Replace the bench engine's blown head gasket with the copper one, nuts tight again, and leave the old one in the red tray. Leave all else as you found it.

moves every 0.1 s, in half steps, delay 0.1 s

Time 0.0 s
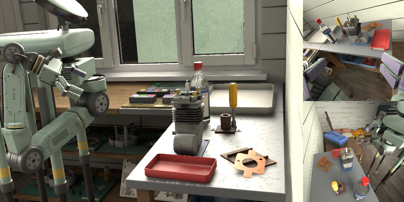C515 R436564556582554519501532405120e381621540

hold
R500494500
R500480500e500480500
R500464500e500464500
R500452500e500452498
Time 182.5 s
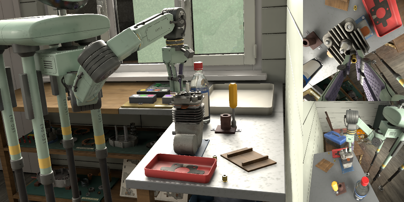C515 R518576572500600500415500447012e460538506

R498498498498618500500e502502500
R498498498500616500500e504502501
R498498498500616500500e500500500
R498500498500618500500e496496501
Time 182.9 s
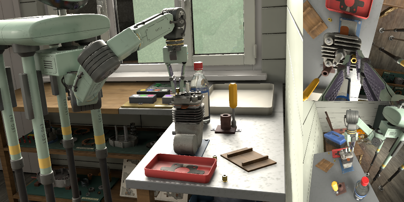C515 R518576572501600500404501527012e460537506

R498500500500610502500e496494503
R498498500500586502500
R498498500500558500500e500500500
R498498500500542500500e507512495
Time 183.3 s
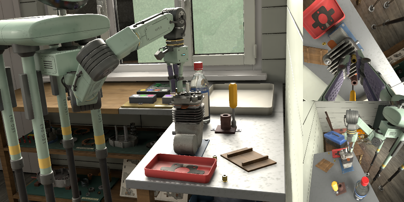C515 R518576572500600500448500586012e459536507

R500498500500538500500
R500498500500538500500e504504499
R500498500500544500500e506508497
R500498500500568500500e504504497
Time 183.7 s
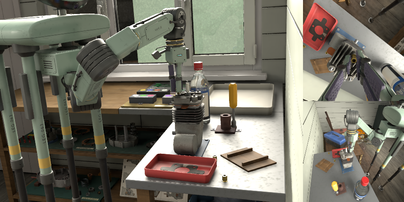C515 R518576572500600500476500597012e460537506

R500498500500596500500e496494501
R500498500500610500500e492492501
R500498500500614500500e496498501
R500498500500614500500e504506497
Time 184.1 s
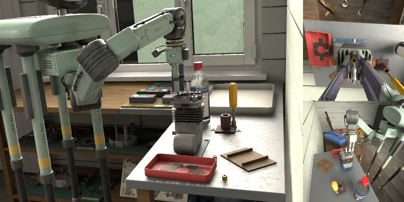C515 R518576572500600500538500593012e460537506

R502498500500616498500e504506497
R502500500500618498500e498498500
R502500500500616498500e494492503
R502500500500614500500e485478506
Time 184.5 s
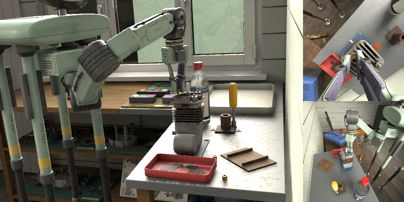C515 R518576572500600500594500534012e460537506

R502500500500608498500e485480506
R502498500500568498500
R502498498500526500500
hold
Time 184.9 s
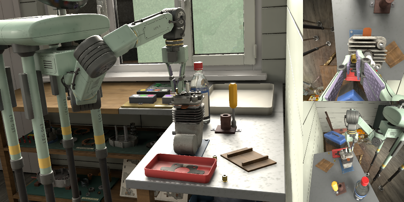C515 R518576572500600500594500465012e457534507

hold
R500500500
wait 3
R502500500500478500510
R502498500500454500507
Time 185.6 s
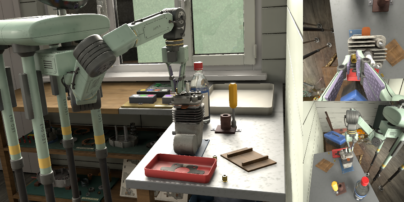C515 R518576572500600500593500464012e457534507

R502498500500422500500
R500500500500400500500
R498502502500386500500e539554490
R498502500500384500500e521530495
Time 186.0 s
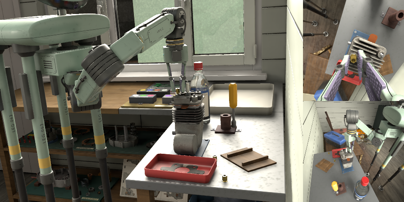C515 R518576572500600500597500524019e466545505

R498500500500384500500e504506499
R498498498500386500500e498498500
R500500498498384500500e500500500
R500500498500386500500e498498500
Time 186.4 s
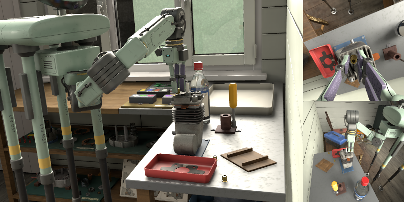C515 R518576572500600500556500583019e466546504

R500500500500384500500e496496499
R500500498500386500500e494494499
R500500498500384500500e496496501
R500500498500384500500e500502500
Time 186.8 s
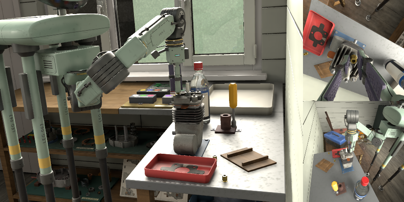C515 R518576572500600500476500597019e466545504

R502498498500384500500e504506499
R502500498500382500500e502502500
R502500498500386500500e498498500
R502500500500384500500e502502500
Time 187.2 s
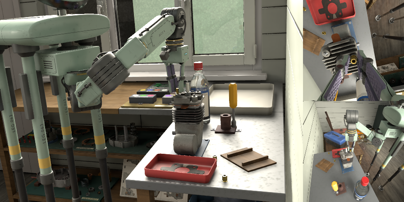C515 R518575571500600500412500548019e466546504

R502500500500386500500e504504499
R504500499500384498500e500500500
R504500501500386498500e500496502
R502500502500384500500e504502501
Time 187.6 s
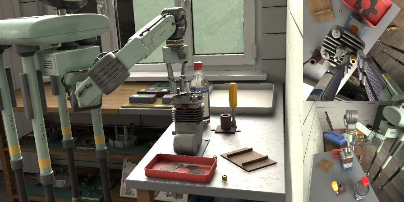C515 R518575571500600500406500467019e466546504

R502500502500384500500e504502501
R502500502500384500500e502498502
R501498504500384500500e500496502
R501500504500392500500e509504503
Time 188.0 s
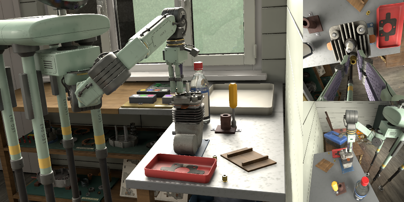C515 R519575571500600500461500408019e467546505

R500500502500432500500
R500500500500472500500
R500500500
hold
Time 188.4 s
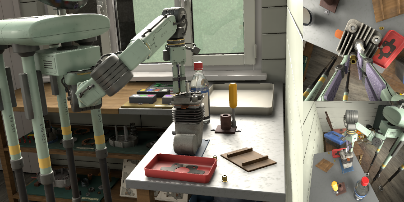C515 R519575572500600500512500401019e468548505

R500500500500504500490
R500500498500526500500e486482502
R500500498500552500500
R499500496500582500500e462454506
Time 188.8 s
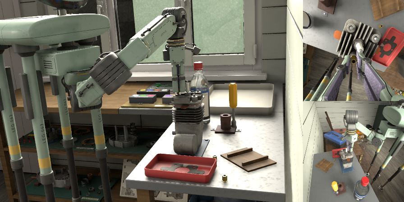C515 R519575572500600500500500400014e467547505

R501500496500602500500
R501500494498614500496e469460509
R499500494498616500504e484482504
R499500494498616500500e490490502
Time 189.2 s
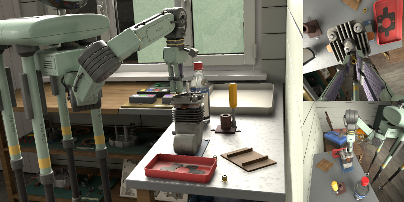C515 R518576572500600500433500426013e460538506

R497500494500616500500e496500499
R497500496500618500500e498502498
R495500497498618500500e500502498
R495500497498618500500e498498500
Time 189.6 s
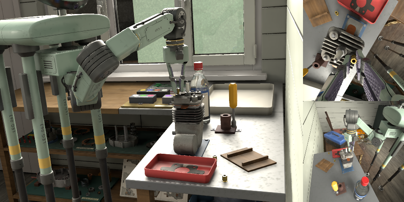C515 R518576571500600501400500500013e459537506

R496500499500616500500e494494501
R496500499500616500500e498500500
R496500499500614500500e502502500
R496500501500584502500
